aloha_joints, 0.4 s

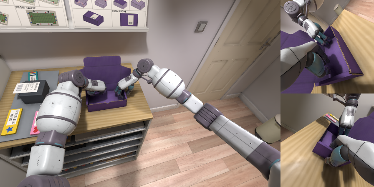R joints 80 20 -40 66 73 -81 -49, 865 -66 902, -1 0 -100, 23 97 0, 5, tips 21 54 152, 30 79 153, 6 80 153. L joints 89 27 -56 64 86 -64 -76, 932 99 927, 38 -1 -92, 4 100 0, 19, tips 21 -38 153, 30 -78 154, 6 -78 154. Torso joints 467. Base. Camera 330 243 1630, 52 -42 -74, -50 -86 14
[1.549, 0.465, -0.981, 1.119, 1.508, -1.124, -1.318, 0.16, 0.021, -0.038, 0.153, 0.030, -0.078, 0.154, 0.006, -0.078, 0.154, 1.404, 0.343, -0.707, 1.153, 1.279, -1.409, -0.859, 0.04, 0.021, 0.054, 0.152, 0.030, 0.079, 0.153, 0.006, 0.080, 0.153, 0.467, 0.000, 0.000, 0.000]

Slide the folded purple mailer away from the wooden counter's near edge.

[1.594, 0.541, -0.977, 1.270, 1.517, -1.174, -1.170, 0.41, 0.021, -0.023, 0.152, 0.030, -0.093, 0.154, 0.006, -0.093, 0.154, 1.415, 0.333, -0.713, 1.150, 1.270, -1.412, -0.846, 0.07, 0.021, 0.053, 0.151, 0.030, 0.082, 0.153, 0.006, 0.082, 0.153, 0.467, 0.000, 0.000, 0.000]
